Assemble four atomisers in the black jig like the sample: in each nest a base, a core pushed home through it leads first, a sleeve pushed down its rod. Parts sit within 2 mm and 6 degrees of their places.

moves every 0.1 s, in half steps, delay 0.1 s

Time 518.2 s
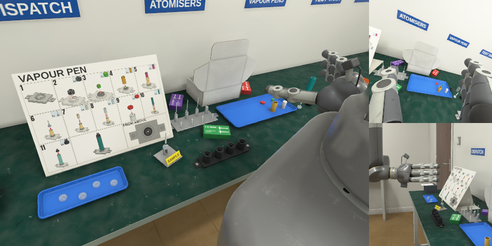C538 R584562389469510594589468533152t500408676i530590678m500590678r470590678e618458333

hold
Ri500503499r500503499
Ri500513494r500513494
Ri500520490r500520490
Ri500528482r500528482
Ri500522485r500522485
Ri500515489r500515489
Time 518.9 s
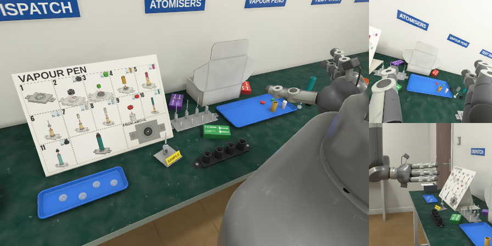C538 R584562389469510595589468533152t500407676i530617663m500590678r470617663e618458333

Ri500508494r500508494
hold
Rt500501500m500499500
R494506508496500498500t500509500m500491500
R484518523491500496500t500512500m500488500
R471532541486500493500t500511500m500489500
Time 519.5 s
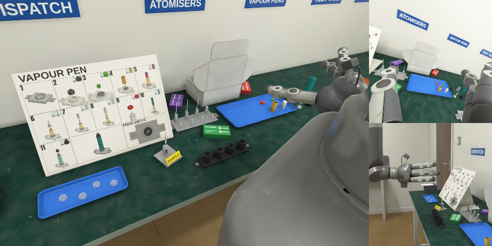C538 R584563390469512594589468533149t500412677i530624658m500585679r470624658e615457336

R461546556479500492500t500509499m500490499
R455554567474500489500t500508499m500489499
R452556570470500488500t500507500m500489500
R446556569469500487500t500507500m500488500e401478547
R438554565470500485500t500507500m500488500e402476536
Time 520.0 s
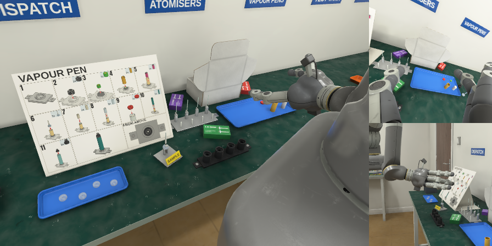C538 R572577407470534589586468541119t500425676i530624658m500567678r470624658e593455352

R428550556468500484500t500507500m500488500e395476528
R417546546469500487500t500508500m500488500e396476520
R407538534469500487500t500508499m500488499e398478512
R404536526470500485500t500509500m500488495e399478506
R400530517470500485500t500509500m500488489e400480499
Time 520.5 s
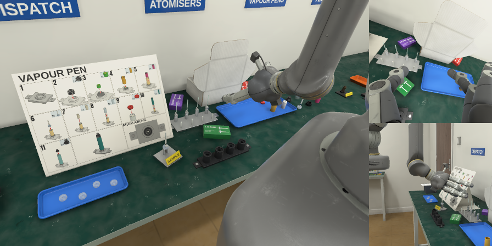C538 R553590419474558577582471550094t500434676i530624658m500551678r470624658e572451357

R396524507471500486500t500510500m500486483e402480491
R411516496475500488500t500510500m500489487
R433508487482500491500t500510500m500489493
R449502486487498494500t500511493m500490498e436488484
R455504487489498495500t500512489m500488499e423490480
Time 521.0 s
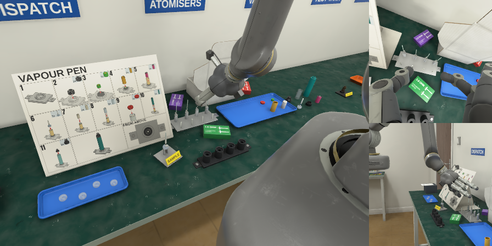C538 R528596420481576562578474556062t500447676i530624658m500532661r470624658e548447355

R452504485487500494500t500512485m500494500e406492473
R443502480486500493500t500513487m500495500e402492464
R439500479486500493500t500510491e408494461
R436500475486500493500t500508496e418496459
R425500463484500492500t500505499e422494450
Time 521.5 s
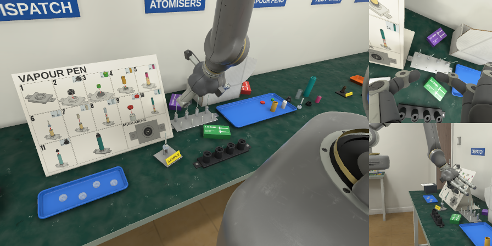C538 R512597414485585550576478560030t500468658i530624658m500521660r470624658e521445346

R413496450480500490500t500505501e429492445
R410494439480500490500t500507501e442490446
R413492437480498490500t500506500
R417492434481498493500t500502500
R421490430481500493500t500501498i500500499m500496498r500500499e494488477
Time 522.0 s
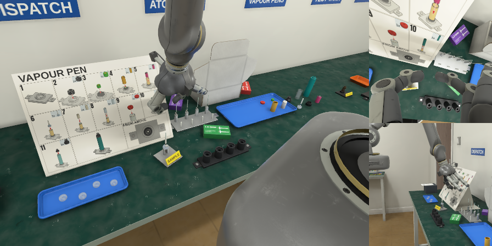C538 R489596398492593535574482564022t500475658i530624658m500520660r470624658e508442332

R426492425482500491500t500502500i500501499m500499500r500501499e507490490
R427492426484498492500t500502499i500501499m500496498r500501499e513494502
R432494421483498494500t500502501i500504497m500502501r500504497e514498512
R434498418483500494500t500501500i500504496r500504496e513504520
R439506416483500494500i500503497r500503497e506514528
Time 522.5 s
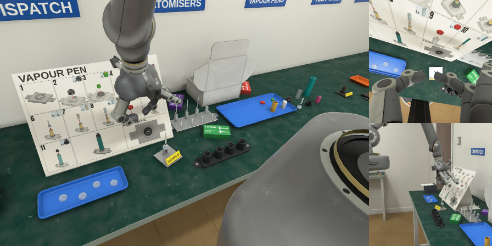C538 R470594377499598520573487567018t500477658i530623659m500518659r470623659e509441332

R442516415483500494500e501524534
R447532418485500495500e491538540
R455550429487498496500e481552547
R469570446489498499500e470562543
R481582466493500501500
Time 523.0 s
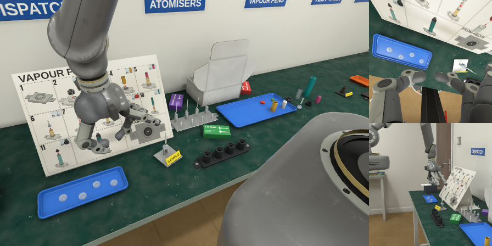C538 R456603355505600507572491569019t500477658i530625657m500520660r470625657e504452341

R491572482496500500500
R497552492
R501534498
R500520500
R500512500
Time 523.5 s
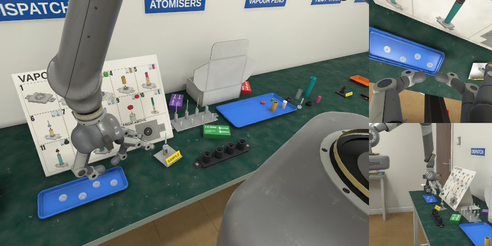C538 R454618351505600505572493569019t500477658i530625657m500520660r470625657e497462344

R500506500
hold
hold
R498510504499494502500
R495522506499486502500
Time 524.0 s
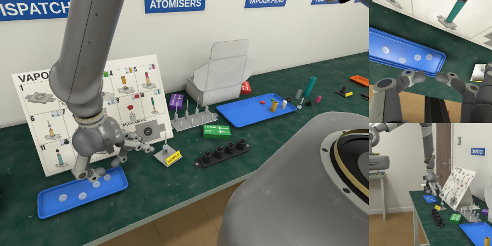C538 R454619351505600505572493569019t500477658i530625657m500520660r470625657e497463344

R493530510496482503500
R492532512496480504500
R495532511496480503500
R495530511498484504500
R496530504499490502500
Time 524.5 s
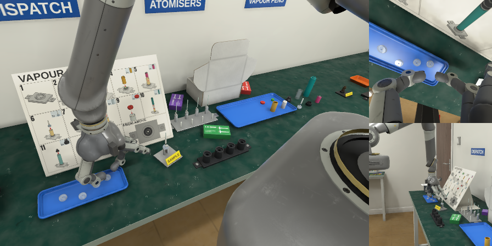C538 R452628354502600502558497581019t500477658i530625657m500520660r470625657e497472351

R497526501
R500514500
hold
R500500500
Rt500504500m500496500
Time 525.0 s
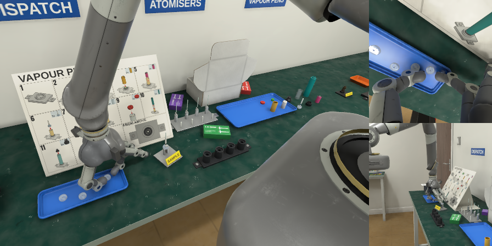C538 R451632354501600502556498583019t500477658i530625657m500520660r470625657e496475352

Rt500505500m500495500
R502502501t500505500m500495500
Rt500504500m500495500
R500500500t500500501m500498500
Rt500500499i500498502m500497498r500498502
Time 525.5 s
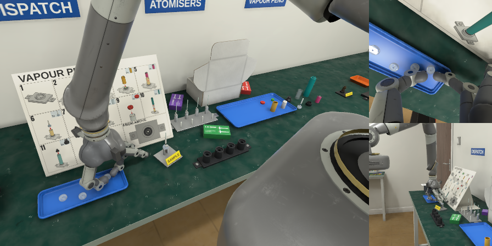C538 R451633354501600502556498583009t500482658i530625657m500514660r470625657e496476352

Rt500501499i500493506m500497498r500493506
hold
Rt500504500i500502498m500496501r500502498
Rt500504500i500505496r500505496
Rt500504500m500496501
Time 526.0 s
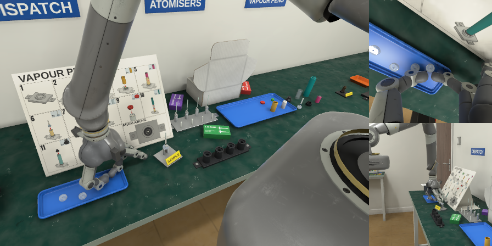C538 R451632354501600502556498583002t500485658i530623659m500510660r470623659e496476352

Rt500504500m500496500
Rt500504500
Rt500504500
Rt500500499
Rt500501499i500497502m500496498r500497502
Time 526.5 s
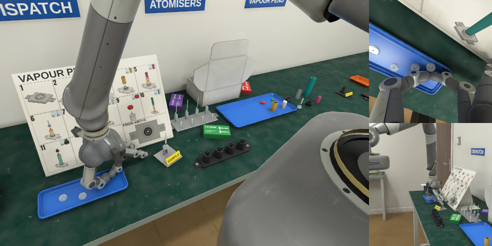C538 R451632354501600502556498583000t500488658i530624658m500508661r470624658e496476352

Ri500495504r500495504
Ri500494505m500496498r500494505
Ri500493506r500493506
R500488500t500500499i500495504m500498498r500495504
R500468500t500496500i500501499m500505499r500501499
R500458500t500491501i500507494m500511500r500507494
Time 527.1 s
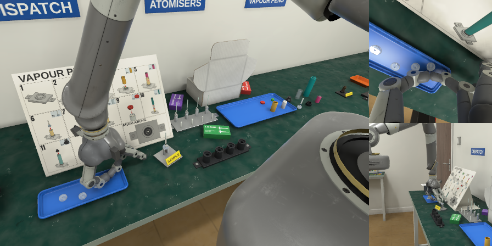C538 R451629354501600502556498583000t500487657i530616664m500508660r470616664e497473352

R500462500t500491501i500509493m500512500r500509493
R500476500t500493500
R500490500
hold
hold
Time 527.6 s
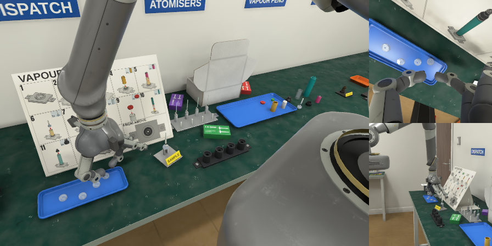C538 R451624354501600502556498583019t500478658i530623658m500520660r470623658e500469352

hold
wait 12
R499502502500508500500
R496504503500514500500
R495506502501518498500e484502488
R496508503501522498500
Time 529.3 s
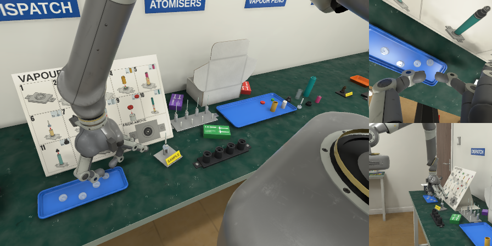C538 R451625355502600502563497577019t500478658i530623658m500520660r470623658e498470350

R494506504501524498500
R496506504501522498500
R496508504503522499500
R496508504503522499500
R495506502501522498500
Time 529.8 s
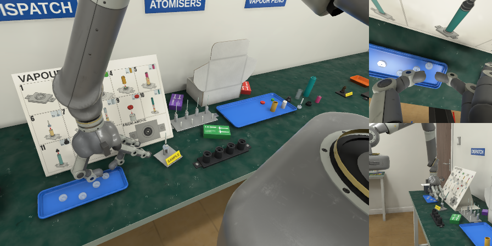C538 R449627356504600503579495561019t500478658i530623658m500520660r470623658e495471348

R496506503501522498500
R496506503501522498500e496510503
R496506503503520499500
R498506504503518499500
R497508501501514498500
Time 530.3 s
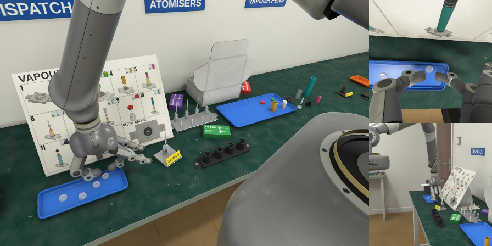C538 R449628357506600503589494546019t500478658i530623658m500520660r470623658e493473348

R497516501500508500500
R498524504
R499516502500500500500
hold
hold
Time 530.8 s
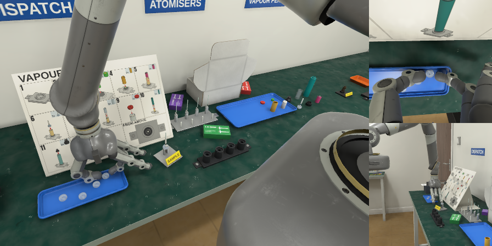C538 R448632357506600503591493541019t500478658i530623658m500520660r470623658e491477348

R500500500t500505500m500496500
Rt500506500m500495500
R500502500
Rt500504500m500495500
Rt500500499i500500499m500497498r500500499
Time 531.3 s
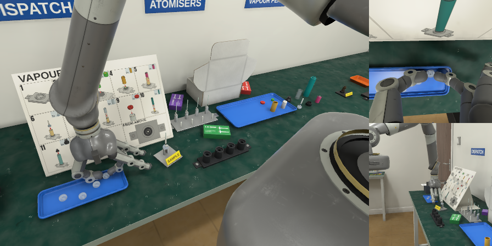C538 R448632357506600503591493541012t500482658i530623658m500517661r470623658e491477348

Ri500498502r500498502
Ri500496503r500496503
Ri500497502r500497502
Rt500502499m500497499
hold
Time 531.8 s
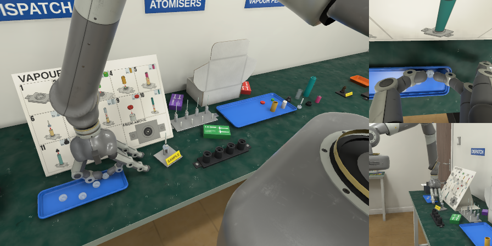C538 R448632357506600503591493541012t500481658i530614666m500516660r470614666e491477348

Ri500503498r500503498
R500498500
R500486500
R500468500
R500444500e530462506
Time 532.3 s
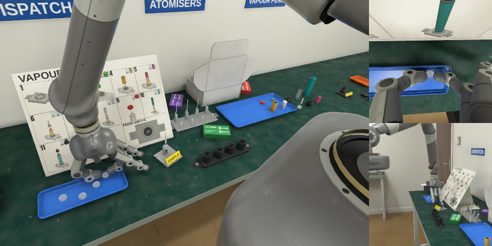C538 R448629357506600503591493541012t500481658i530616664m500516660r470616664e492474347

R502424501e544452511
R508406506
R518398513
R539408526498504499500e572438507
R561426539498506499500e585452518
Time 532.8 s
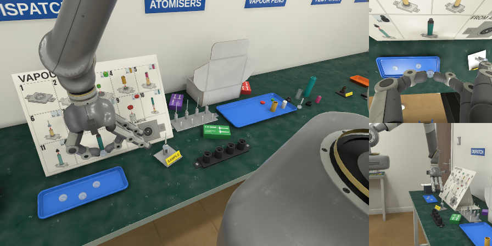C538 R452605360506600503591493540012t500481658i530616664m500516660r470616664e507457348

R579454553498508499500e581464520
R589476560498510499500e572476520
R591492559498512499500
R594498558501510498500
R599502553501510498500
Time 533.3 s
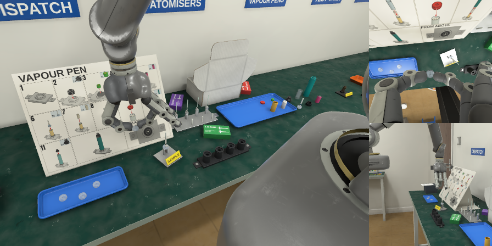C538 R476598375507600503595493532012t500481658i530616664m500516660r470616664e527450353

R599500549500510500500
R601500544500510500500
R603500540500510500500
R607500533499510497500
R607500528499510497500
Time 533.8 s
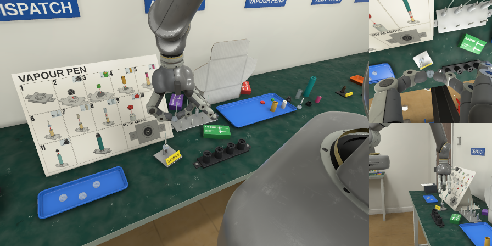C538 R501598386506600502597493523012t500481658i530616664m500516660r470616664e541447355

R609500523500510500500
R609500519500510500500
R610500512500510500500
R610500508501510498500
R610504503501512498500
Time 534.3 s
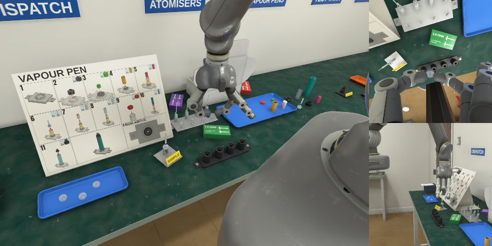C538 R534598392507600501599493513012t500481658i530616664m500516660r470616664e563444353

R606514502500512500500
R593538502500510500500e540518509
R575560502e522534527
R547564501e505540534
R522556500e493536532
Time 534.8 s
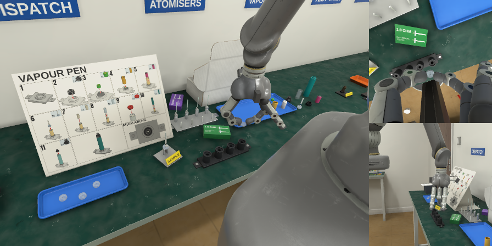C538 R556608392507600500600493506012t500481658i530616664m500516660r470616664e572448355

R509540500e486526524
R503526499e486516515
R498514499e488510510
R498508499e493504505
Re496502503
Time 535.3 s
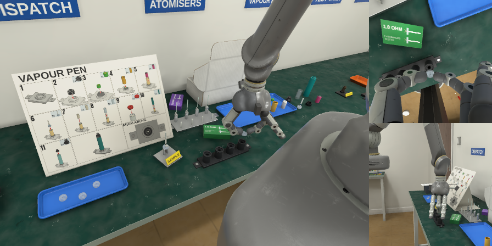C538 R558616392507600501600493507012t500481658i530616664m500516660r470616664e571455361

R500500500
hold
hold
R500514500
R499528497
R499528497
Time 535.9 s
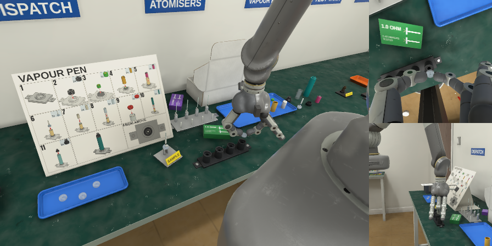C538 R558620392507600501600493507012t500481658i530616664m500516660r470616664e569457363

R500520500
R500512500
R498506499
hold
hold
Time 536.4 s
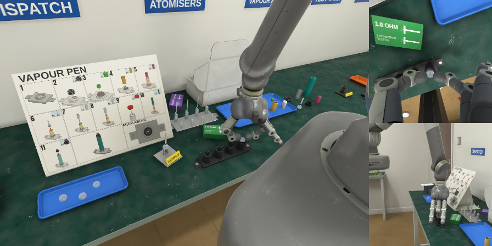C538 R557623392507600501600493507012t500481658i530616664m500516660r470616664e568460365

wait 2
R502502501
R503506499
R501508498
R500506500
Rm500498499
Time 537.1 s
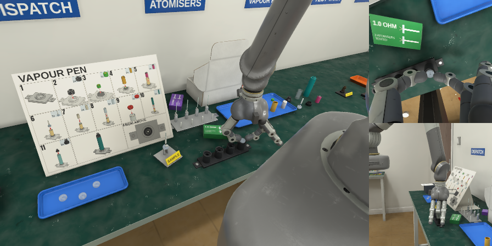C538 R558624392507600501600493507012t500481658i530616664m500516660r470616664e568461365

R500502500t500501500m500499500
Rt500499500m500501500
Rt500497500m500503500
hold
Rt500497500m500503500
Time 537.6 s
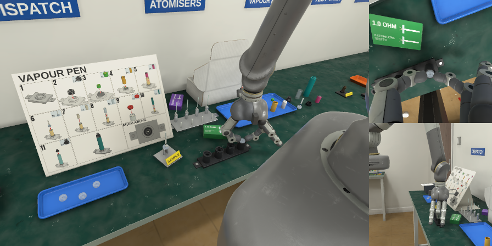C538 R558624392507600501600493507014t500480657i530616664m500517660r470616664e567461365

hold
Rt500498501
Rt500498501
Rt500498501
Rt500498501
Rt500498501
Rt500498501
Rt500503501i500508493m500496500r500508493
Rt500504501m500495500
Rt500505501
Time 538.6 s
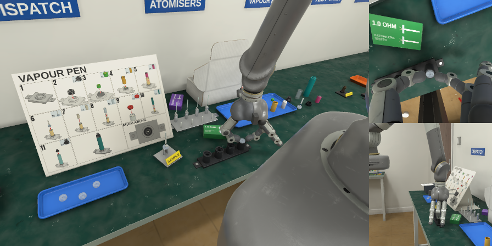C538 R558624392507600501600493507014t500479657i530620661m500517660r470620661e567461365

Rt500504500m500495500
Rt500499500m500499499
Rt500500499i500501499m500496498r500501499
Ri500498501r500498501
Rt500501499i500497503m500496498r500497503
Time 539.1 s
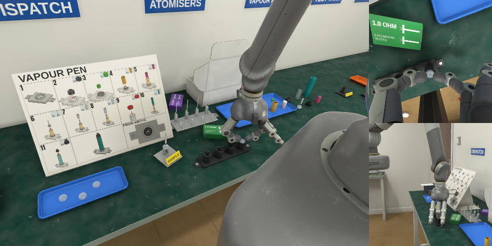C538 R558624392507600501600493507012t500481657i530620661m500516660r470620661e567461365

R500500500i500497502r500497502
R500498500
R500496500
R500492500t500502500i500496503r500496503
R500492500i500494504r500494504
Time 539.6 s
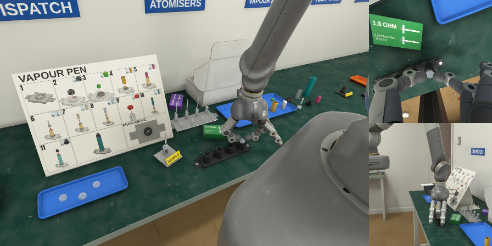C538 R558623392507600501600493507012t500480657i530617664m500515660r470617664e568460365

hold
R500498500
hold
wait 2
R500502500
R500506500
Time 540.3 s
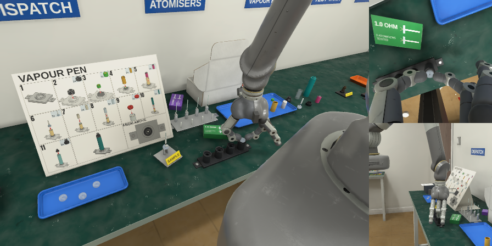C538 R558623392507600501600493507012t500480658i530611667m500515660r470611667e568460365

R500508500
R500506500
Rm500498499
R501502498t500501500m500499500
Rt500499500m500501500
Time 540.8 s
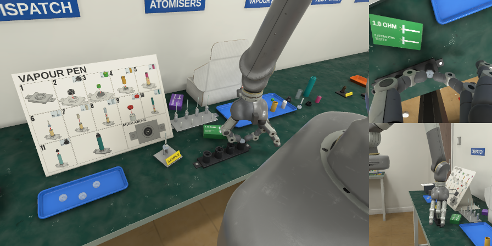C538 R558624392507600501600493507012t500480658i530611667m500515660r470611667e568461365

Rt500497500m500502500
Rt500496500m500504499
Rm500503500
Rt500497501
Rt500497501
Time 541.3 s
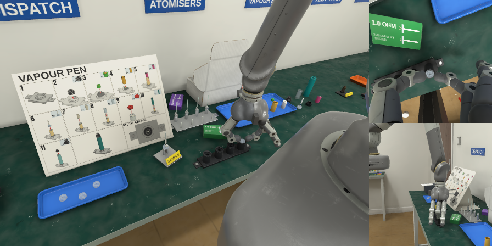C538 R558624392507600501600493507017t500478657i530611667m500518660r470611667e568461365

hold
Rt500497501
Rt500497502
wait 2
R500482500502500501500
R496462498504500500500e489464477
R487438496509500500500t500501500i500506496m500501500r500506496e475442461
R470424488511500501500t500502499i500510493r500510493e465430449
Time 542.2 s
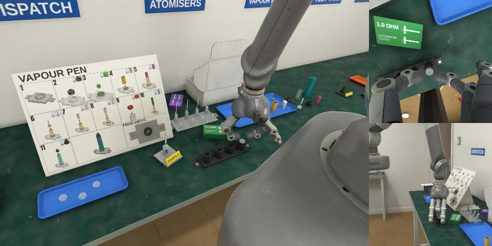C538 R557618391507600503600493506021t500475659i530611667m500519660r470611667e565453360

R445434480511494501500t500503499i500511492r500511492
R427456472511490501500i500508494m500501500r500508494e419452460
R440478477507492499500i500505496r500505496e432474475
R467492486504494500500e459490488
R483500494e473498496
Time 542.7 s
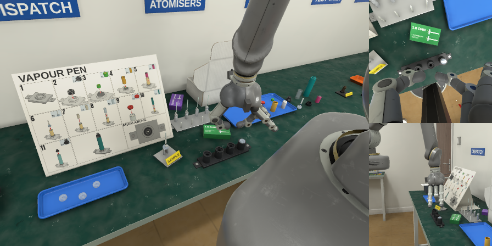C538 R543605386506599513599493511019t500477658i530624658m500520660r470624658e549442351

R485502495502498501500i500501499r500501499e473500496
R481500493e469498496
R481500493502498501500e465498494
R483500494502498501500e458500490
R483500494503498499500e453500488
